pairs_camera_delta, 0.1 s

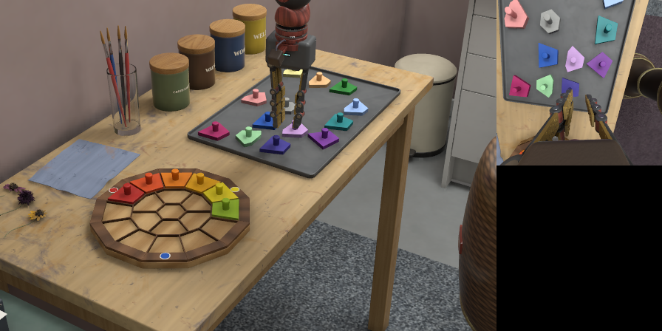R 83 -103 1636, -1 85 53, 93 20 -31, 27. Base. Camera 1721, 0 -85 -53

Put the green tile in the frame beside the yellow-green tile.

position x=+34 y=-35 z=+57 rotation rx=+0.9 ry=+2.9 rz=+1.5 | base forward=+0 left=+0 turn_left=+0.0
